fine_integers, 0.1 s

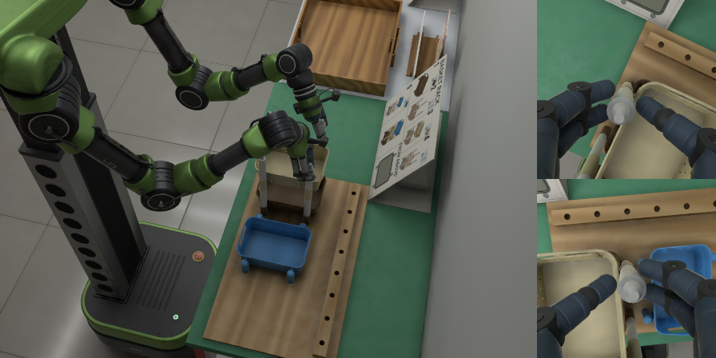R 597 29 1131, 33 -5 -94, 1 -100 5, 19, tips 0 -17 144, 12 19 147, -12 20 146. L 599 179 1132, 29 16 -94, 35 -94 -5, 19, tips 0 17 144, 12 -18 146, -12 -20 146. Base. Camera 762 -953 2483, -16 56 -81, 97 26 -1
59729,2898,113119,30490,221,5123,1907,0,-1686,14420,1151,1851,14655,-1152,2009,14596,59870,17861,113170,-29444,-5156,-4882,1860,0,1666,14393,1152,-1769,14619,-1152,-2040,14610,0,0,0

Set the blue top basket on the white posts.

59722,2891,113178,30493,221,5120,2895,0,-2312,14497,1151,2257,14653,-1151,2210,14696,59898,17858,113160,-29449,-5155,-4888,2867,0,2292,14469,1152,-2343,14615,-1152,-2240,14610,-3,-10,-3
